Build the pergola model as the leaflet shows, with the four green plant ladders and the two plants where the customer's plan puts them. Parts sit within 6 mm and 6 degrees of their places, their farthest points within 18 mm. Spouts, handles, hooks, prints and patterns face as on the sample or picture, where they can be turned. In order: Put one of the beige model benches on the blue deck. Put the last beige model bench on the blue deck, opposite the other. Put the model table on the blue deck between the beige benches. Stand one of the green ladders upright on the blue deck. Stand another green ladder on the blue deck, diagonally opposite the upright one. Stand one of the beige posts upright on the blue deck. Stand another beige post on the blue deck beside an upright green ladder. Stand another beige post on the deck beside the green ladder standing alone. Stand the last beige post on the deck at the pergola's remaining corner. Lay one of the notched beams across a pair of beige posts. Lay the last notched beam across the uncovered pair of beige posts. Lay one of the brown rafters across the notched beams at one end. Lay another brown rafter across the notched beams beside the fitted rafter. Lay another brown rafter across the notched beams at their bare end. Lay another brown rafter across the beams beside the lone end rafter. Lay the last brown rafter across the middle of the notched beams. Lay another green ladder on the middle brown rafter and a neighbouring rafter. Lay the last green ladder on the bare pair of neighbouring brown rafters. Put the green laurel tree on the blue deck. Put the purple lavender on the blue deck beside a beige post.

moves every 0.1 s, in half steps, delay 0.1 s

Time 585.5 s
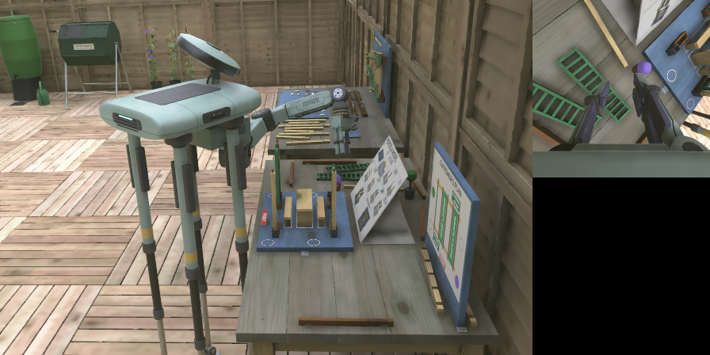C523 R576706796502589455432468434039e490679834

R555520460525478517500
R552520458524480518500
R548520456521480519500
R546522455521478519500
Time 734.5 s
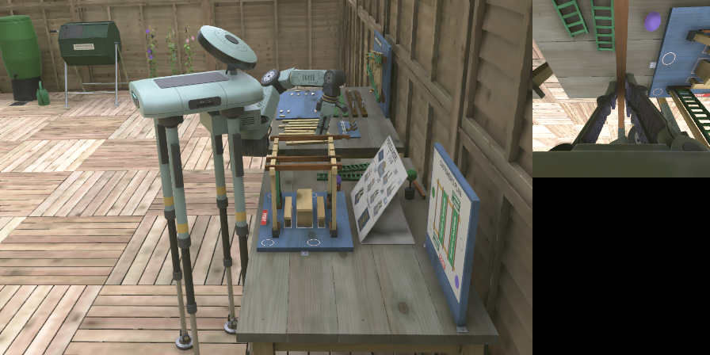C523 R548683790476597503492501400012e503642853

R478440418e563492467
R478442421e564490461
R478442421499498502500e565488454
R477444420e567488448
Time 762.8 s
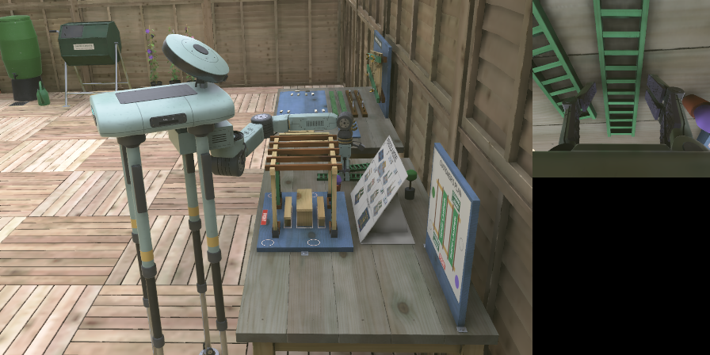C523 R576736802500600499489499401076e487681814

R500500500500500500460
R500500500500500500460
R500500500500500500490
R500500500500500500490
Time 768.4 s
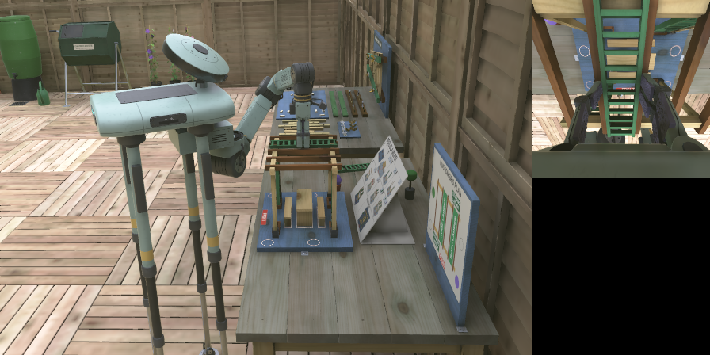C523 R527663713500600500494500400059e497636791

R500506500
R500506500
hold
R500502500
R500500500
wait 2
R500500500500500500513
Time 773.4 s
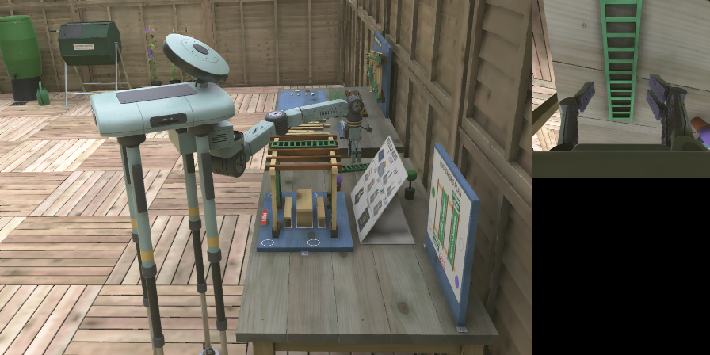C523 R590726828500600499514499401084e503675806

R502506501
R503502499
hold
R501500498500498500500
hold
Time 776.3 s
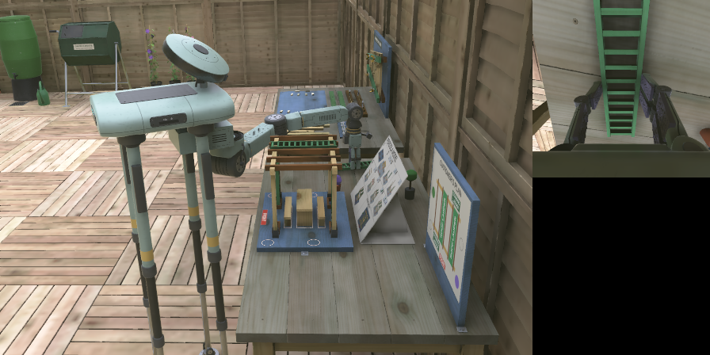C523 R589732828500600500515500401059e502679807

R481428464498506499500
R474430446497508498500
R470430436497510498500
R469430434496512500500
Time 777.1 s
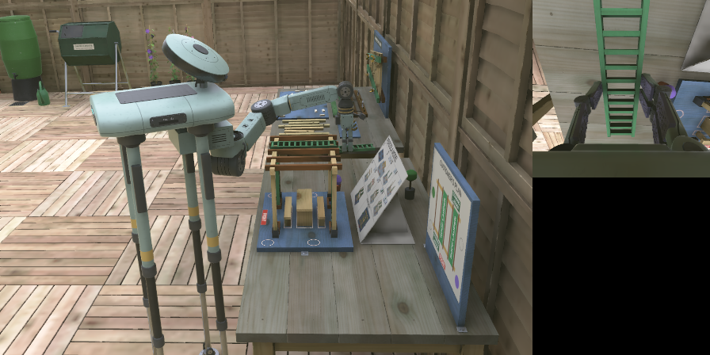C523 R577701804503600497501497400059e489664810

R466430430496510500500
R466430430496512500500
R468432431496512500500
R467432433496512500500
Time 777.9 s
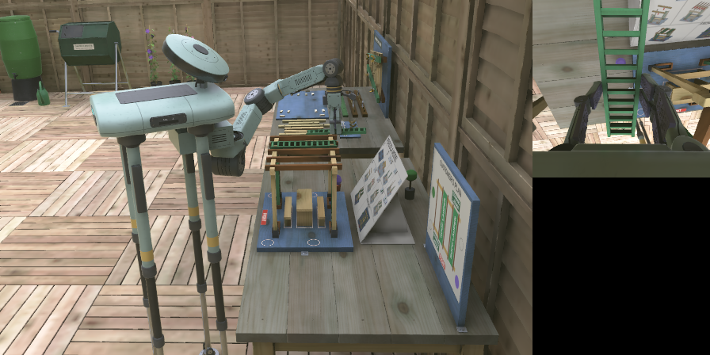C523 R562671774504599490484491402059e484652807

R466430430496512500500
R467434433496512500500
R466434430496512500500
R466438427496510500500
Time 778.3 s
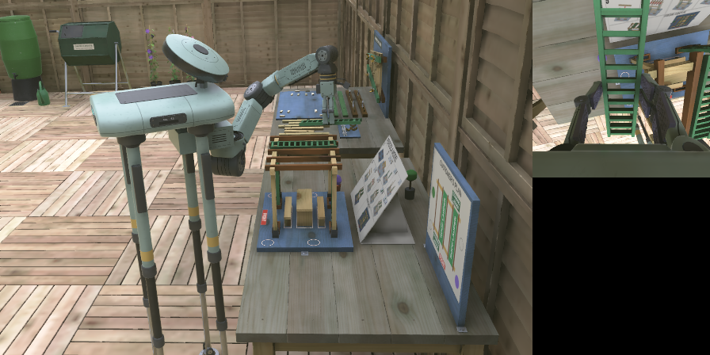C523 R555656759504599488475489404059e484644803

R463442424496510500500
R462448421496512500500
R460462417496512500500
R457476413495510501500
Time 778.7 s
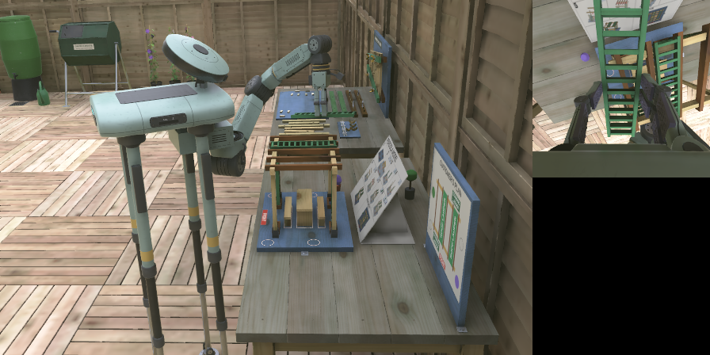C523 R546644742503599485467487407059e486636797

R459492419495508501500e515492486
R465504432497506501500e518502492
R479516456497504501500
R491518479
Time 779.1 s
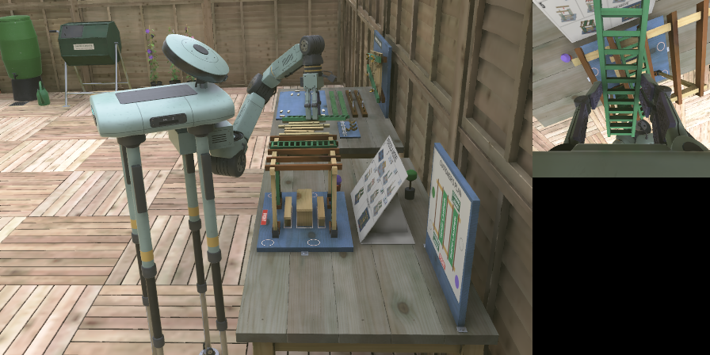C523 R538643725502598483462485409059e488633793

R499512495
R500504500
hold
hold
B499498500
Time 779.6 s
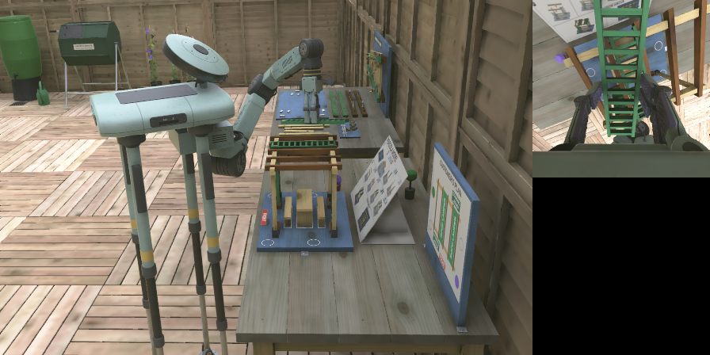C523 R537645724502598482461484409059e489634794

B497493500
B494486500
B491480500
B488474500
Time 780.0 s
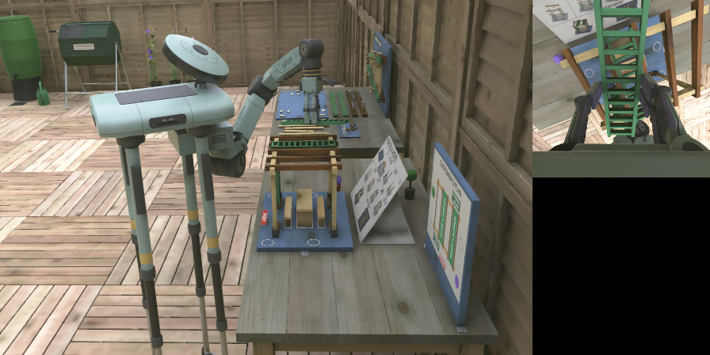C523 R537645721502598481461483409059e489634791

B485468500
B484465500
B483462500
B483461500
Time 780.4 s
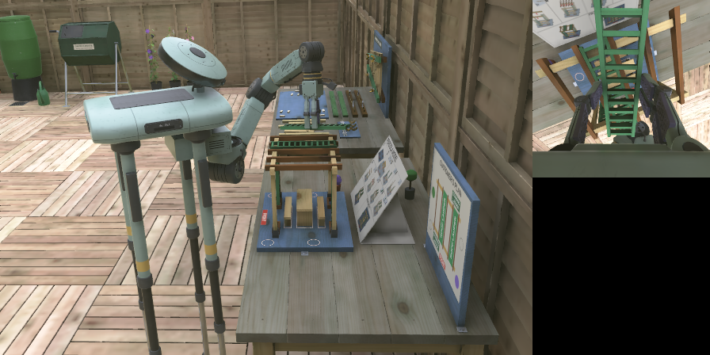C523 R536645706502598482461484409059e488634776

B483462500
B483463500
B484465499
B486469499
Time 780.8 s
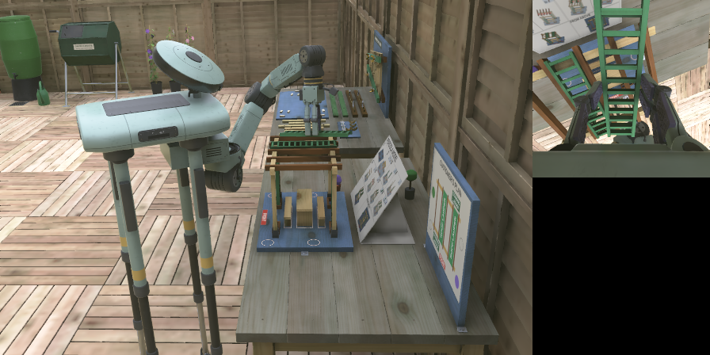C523 R536645687502598482461484409059e487634757

B489475500
B492481500
B495488500
B497495500
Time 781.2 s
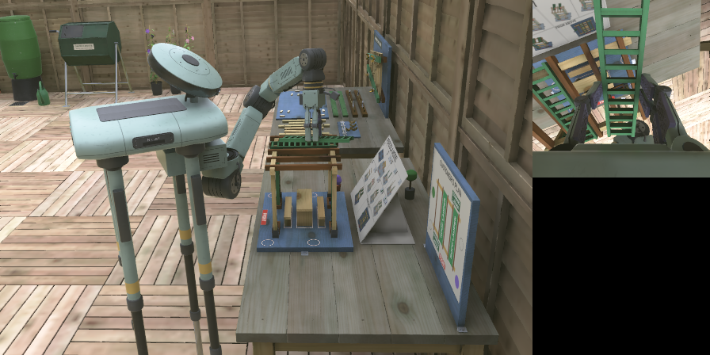C523 R535645674502598482461484409059e487634744

hold
hold
hold
hold
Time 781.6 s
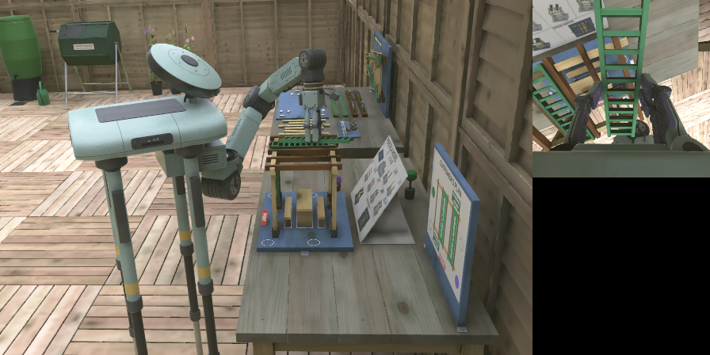C523 R535645673502598482461484409059e486634743

hold
hold
R495488501500498500500
R486480504503494499500e499494495
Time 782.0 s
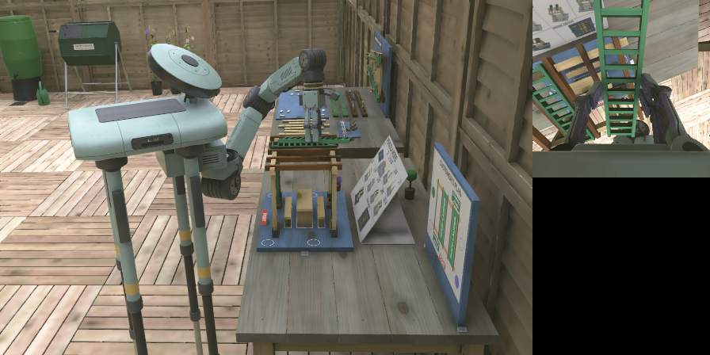C523 R535645673502598482461484409059e486634743

R469486505509486501500e497496498
R455502506512478502500e489496503
R459526507516472504500e483498506
R473548507516468504500e484500507
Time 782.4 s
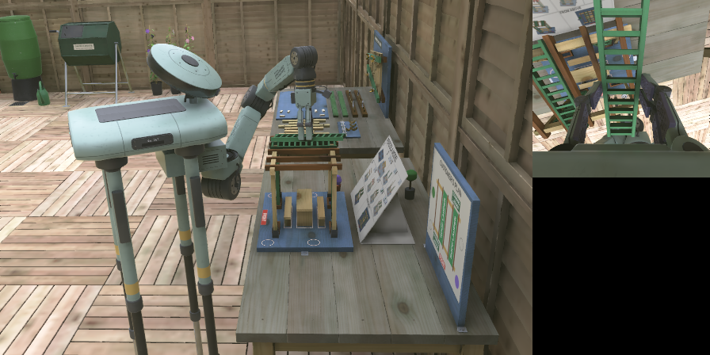C523 R527644674503599489474490404059e485633743

R485562505515470506500
R493566505510476506500
R498552503505488503500
R501530503502496501500
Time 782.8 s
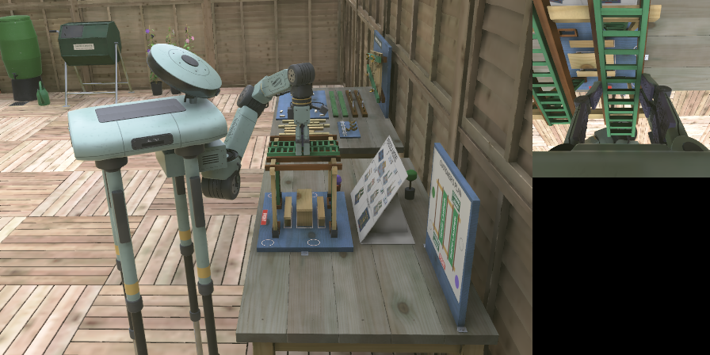C523 R524657675500600500494500400059e481633745

R500516500
R500508500
R500502500
hold
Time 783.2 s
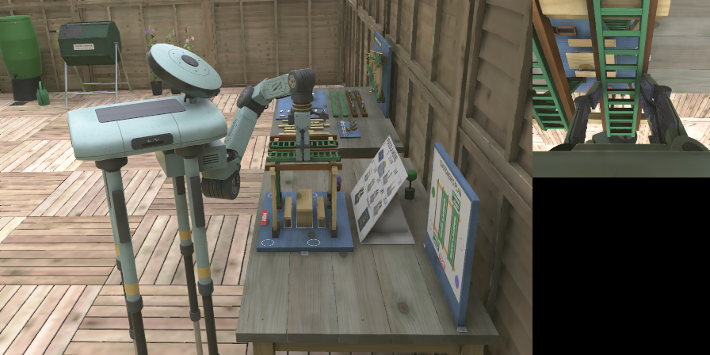C523 R525660675500600500495500400059e481634746

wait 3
R500502500
R498506499
R498508499
R500508500
R500508500
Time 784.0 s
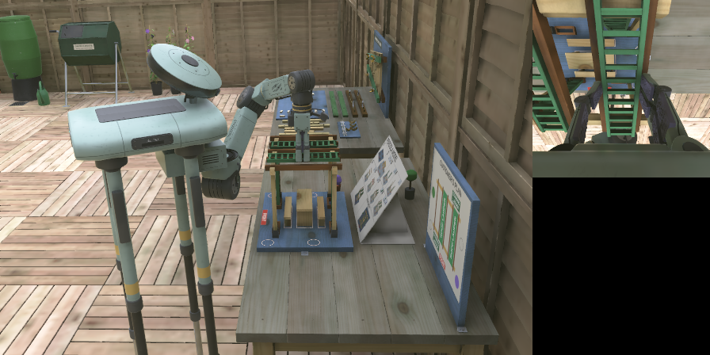C523 R524661675500600500495500400059e480635746

R500508500
R500506500
R500506500
R500504500
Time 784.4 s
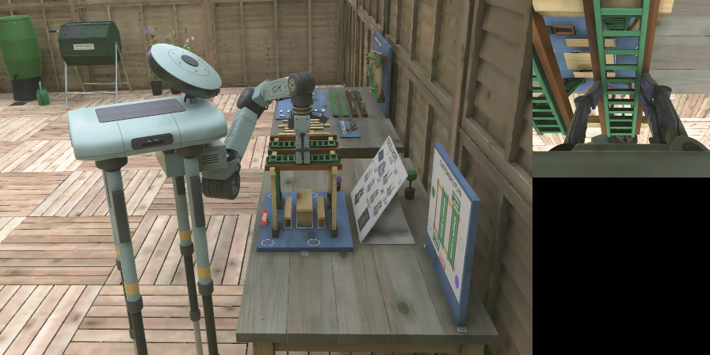C523 R524663675500600500495500400059e480635747

R500502500
hold
R500500500
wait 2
R500500500500502500513
hold
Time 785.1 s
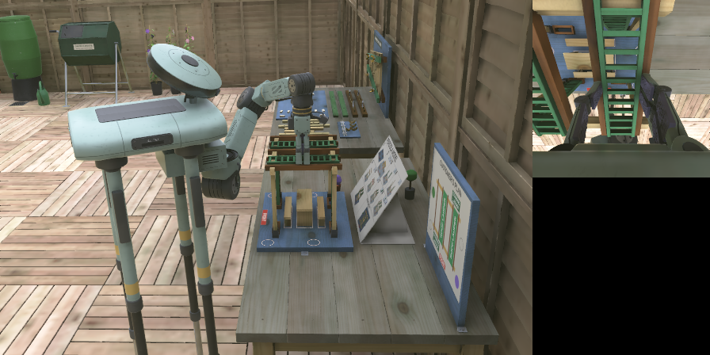C523 R524664675500600500494500400059e480635747

hold
hold
hold
hold
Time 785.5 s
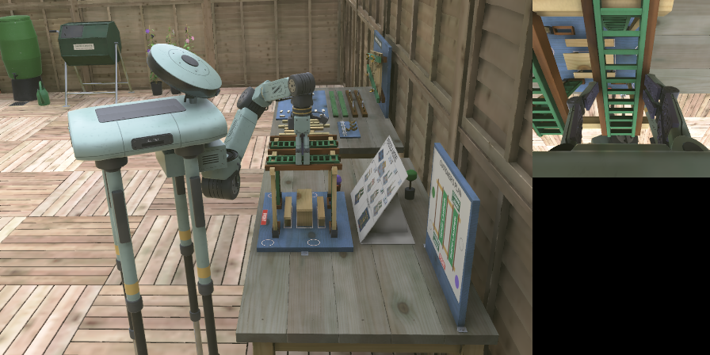C523 R524664675500600500494500400072e481636747

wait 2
R500488500
R501474503
R502462513498498499500
R504456525498496496500
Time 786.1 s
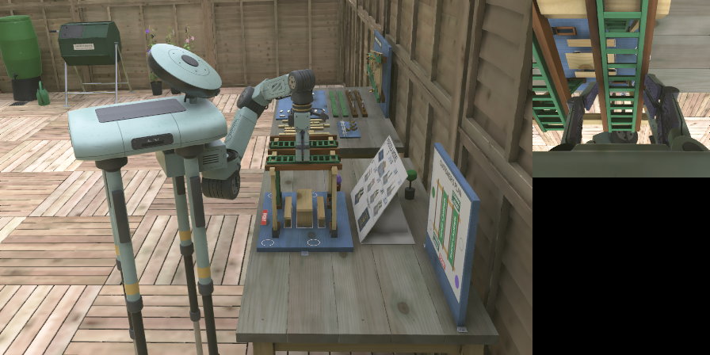C523 R524660676500600500494500400072e481635746

R510460552494494494500
R516468576489490491500
R520472594485488489500
R519474599485488489500
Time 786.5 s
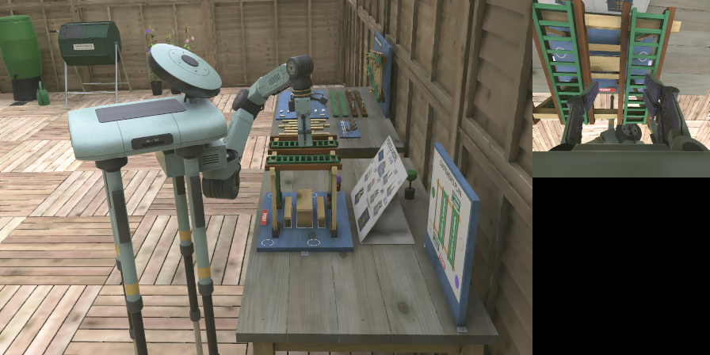C523 R527651689506600493500493400072e476638750

R520476597485486489500
R519478599486486488500e459532527
R519480599486486488500e446516518
R519482596489486487500e443506511
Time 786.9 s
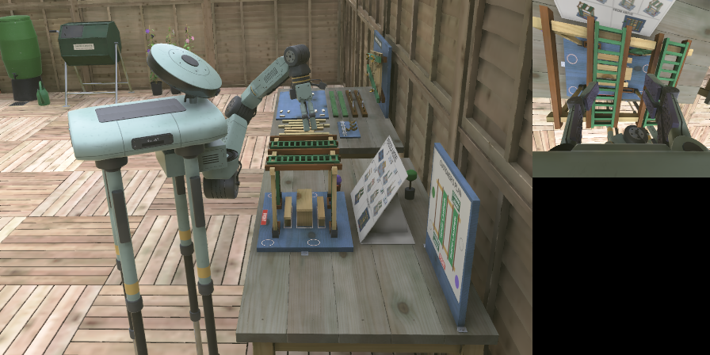C523 R532646711516597482509481402072e467646758

R518492586493488489500e465512510
R516502573495492493500e471510506
R511514545498496496500e471500502
R505518519e477498500
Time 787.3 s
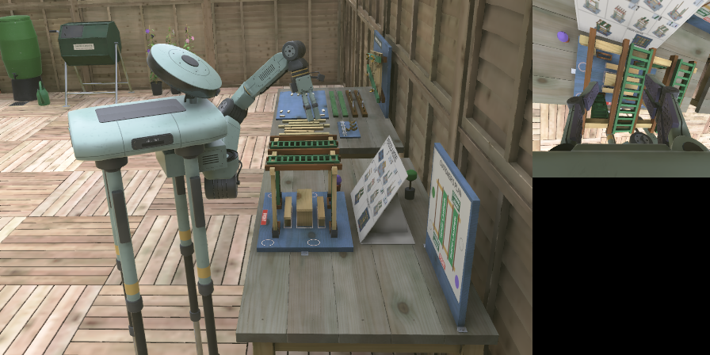C523 R535645729523595477515473405072e458649760

R501514505
hold
hold
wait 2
B501502499
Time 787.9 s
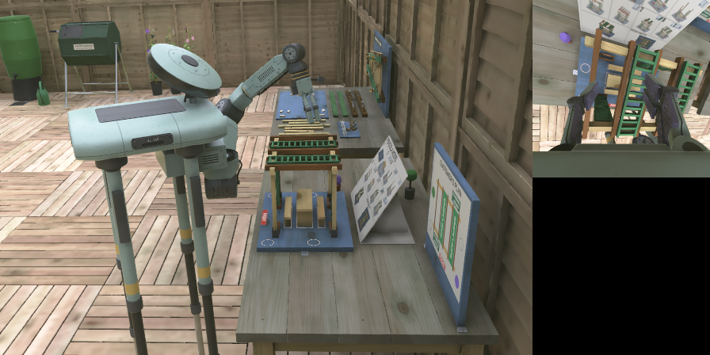C523 R536648730524595478515474405072e455649760

B501506496
R500500500 B502510494
B503514491
B504518489
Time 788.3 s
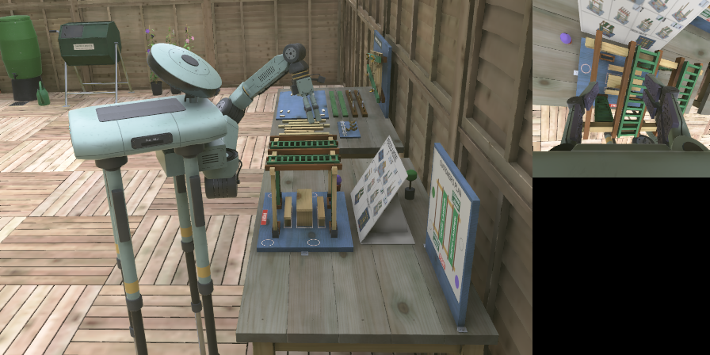C523 R536648730524595477514474404072e456649762

B505522487
B506525485
B507529482
B507532480
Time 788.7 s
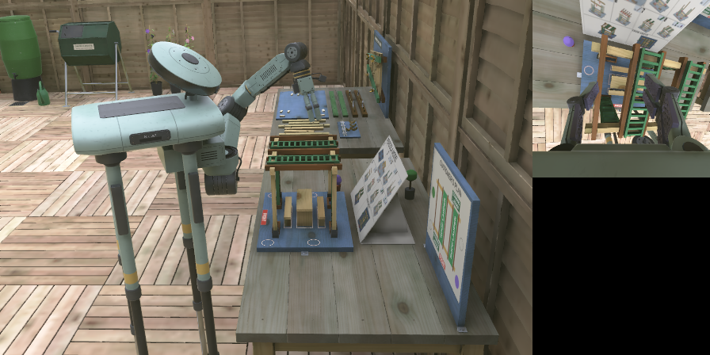C523 R537647734523595477510474404072e458649769

B508534478
B509536477
B509538477
B509540476
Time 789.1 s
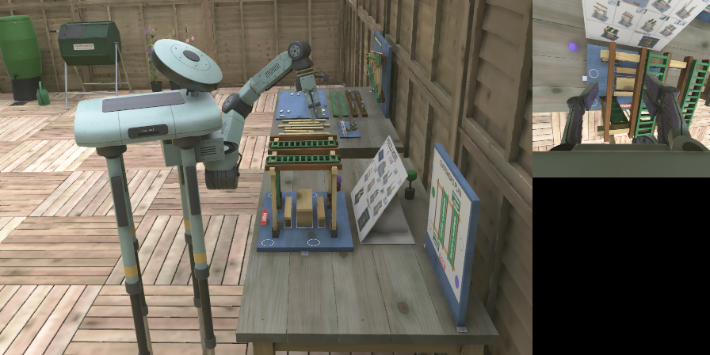C523 R540647740521595475504474404072e464649780

B510542474
B511542473
B511542473
B510543473
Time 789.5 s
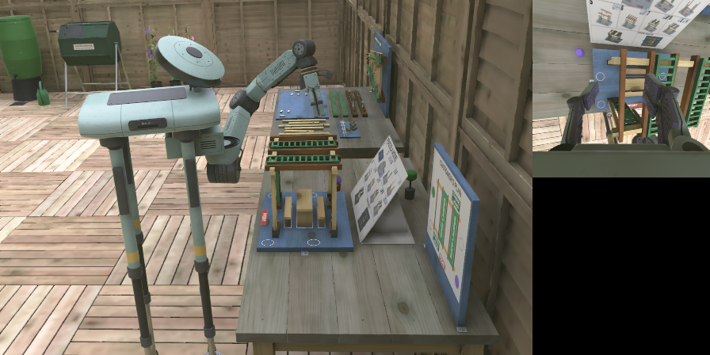C523 R544648748519595474496474404072e470649793

B510543474
B510543473
B510541474
B510539475
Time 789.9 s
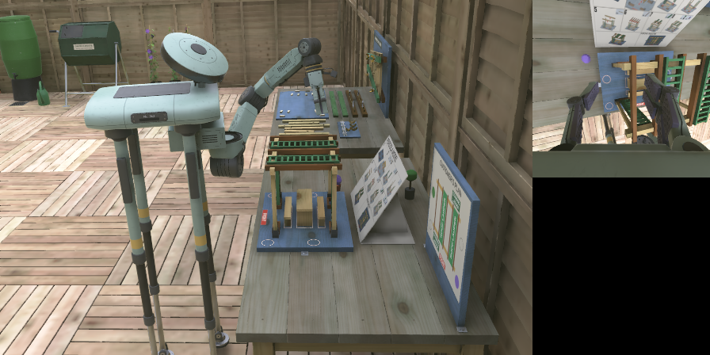C523 R548647755517595472488474404072e479649807

B509539476
B509537477
B508534479
B507531480
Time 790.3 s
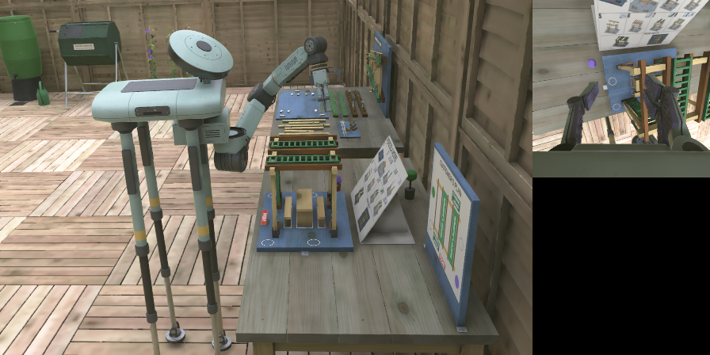C523 R553648761515595471481474405072e488649818

B506528482
B506525484
B505522487
B504518489
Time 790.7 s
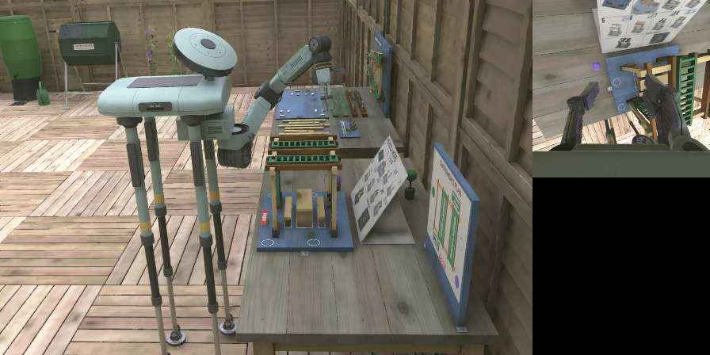C523 R556647766513595470476474407072e495649826

B503514491
B502510494
B502506497
hold
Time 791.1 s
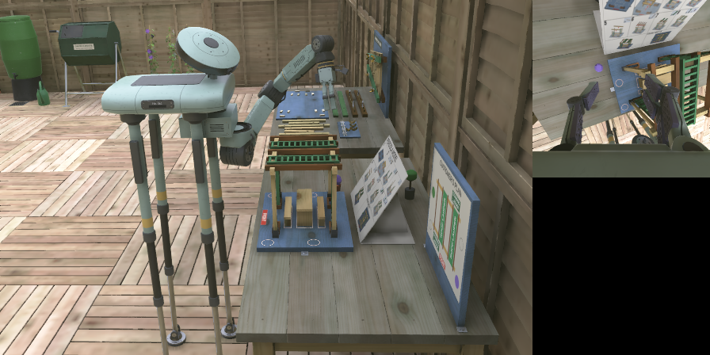C523 R558648768512595470473474407072e498649830

hold
hold
hold
hold
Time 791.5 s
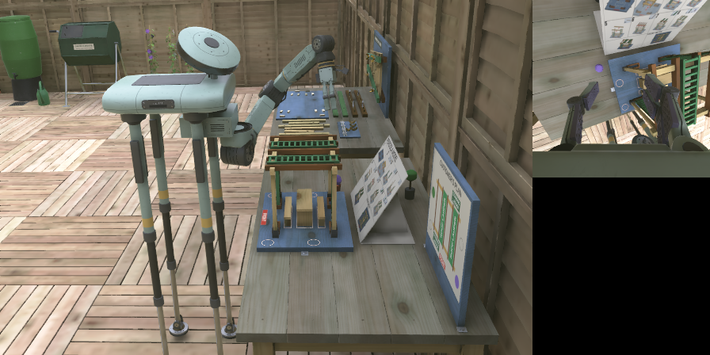C523 R559647768512595470473474407072e499649830

R505492499
R516484496501502498500
R542484487501508494500
R568490481501514491500
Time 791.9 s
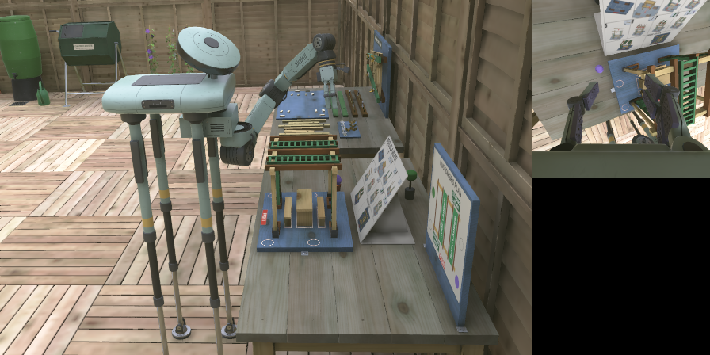C523 R560646768512595470472474408072e500647829

R586496478501518487500
R595498476500520484500
R598498473501522482500
R597500475501522482500
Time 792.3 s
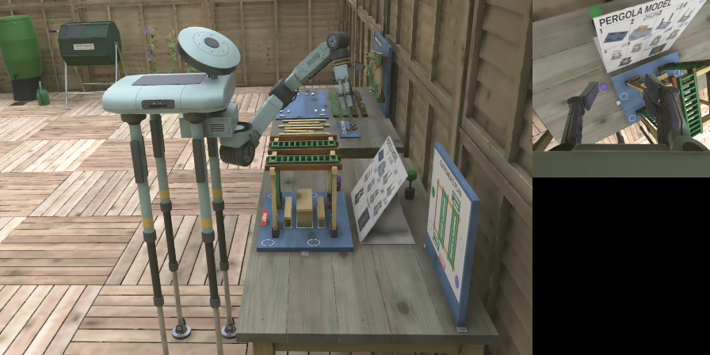C523 R578644763516593468458477412072e512646820

R597500475498522483500
R598500473497524482500
R598500473497524482500
R600502474497522482500
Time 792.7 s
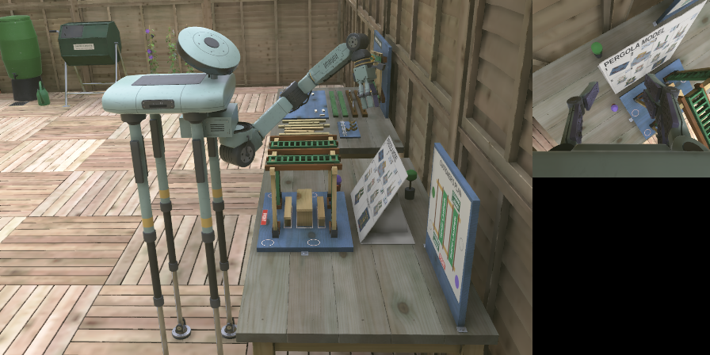C523 R599644757521591463441482421072e524647809

R598508473495522481500
R596520474494524483500
R591538478494524483500
R579554478494524483500
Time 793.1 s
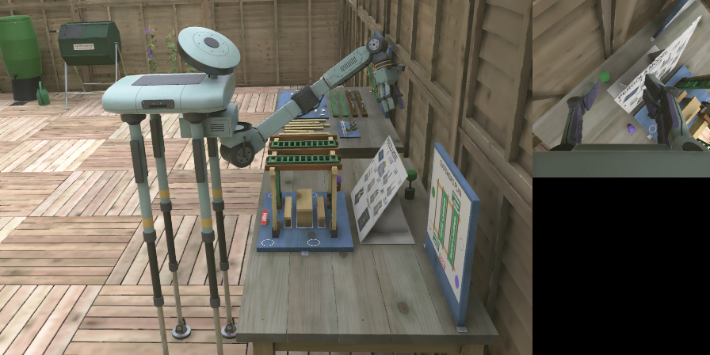C523 R620646751524586456426487434072e535647792

R562574485491524483500
R545588489490524485500
R530596496490524485500
R513596498490524485500
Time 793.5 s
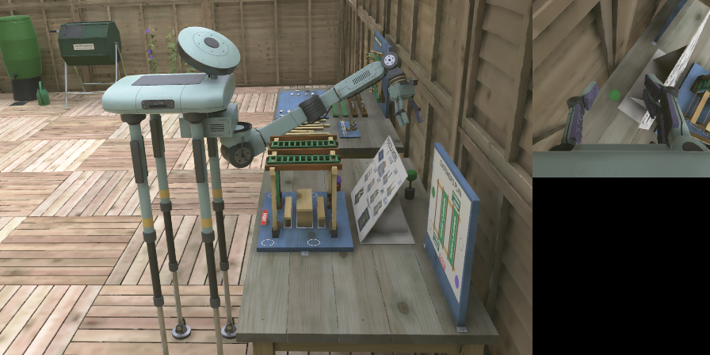C523 R634661747524581446414492450072e541657788

R503598499489526487500
R500600500488526489500
R500594500489520491500
R500578500492514493500
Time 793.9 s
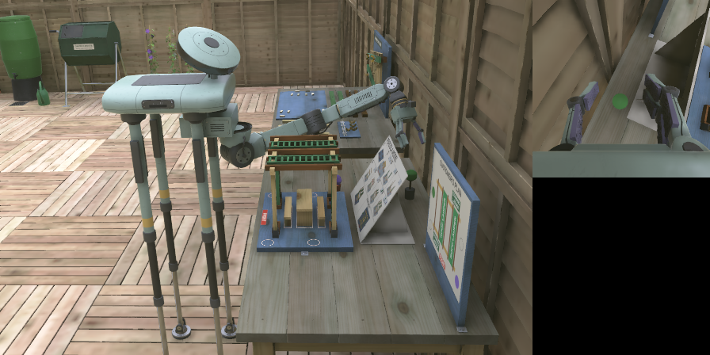C523 R636683747520574435405498468072e542675798

R497556501
R498532499
R500514500
R502506501
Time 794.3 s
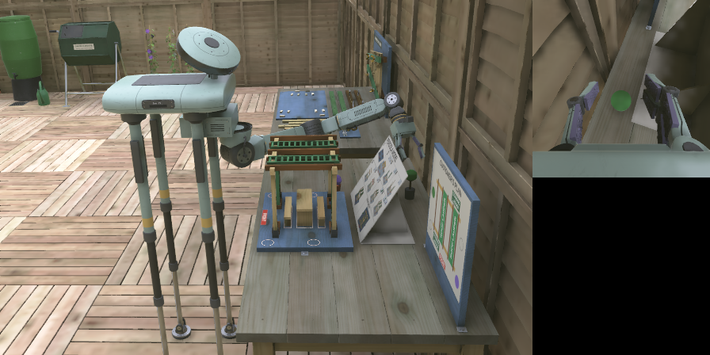C523 R636696747518571432403500474072e541685802

hold
R500502500
hold
hold
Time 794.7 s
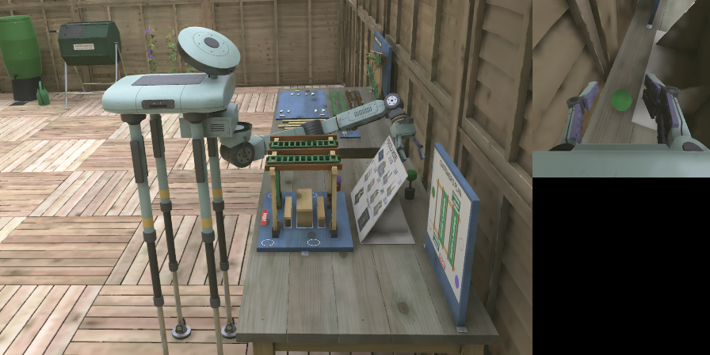C523 R636697747518571432403500474072e541685802

hold
R499510502
R499524502
R500546500
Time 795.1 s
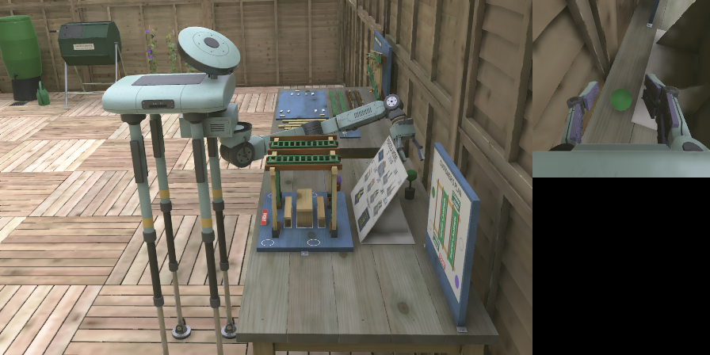C523 R636698747518571432403500474072e541686802

R500564500
R500566500
R500554500
R499540502
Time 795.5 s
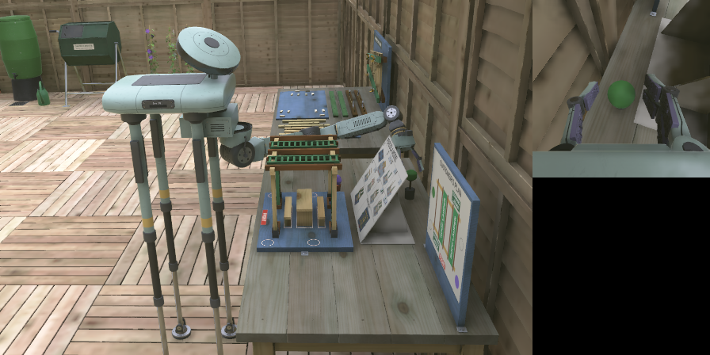C523 R636711747518571432403500474072e540693804

R500522500500500500471
R498512499
R500506500
hold
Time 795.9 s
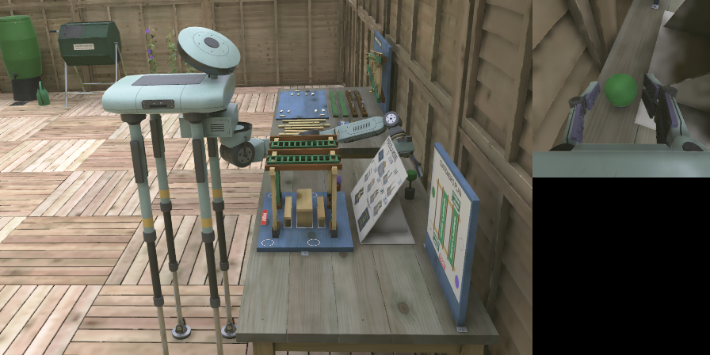C523 R635716747518571432403500474066e539697805

hold
hold
hold
R498488499
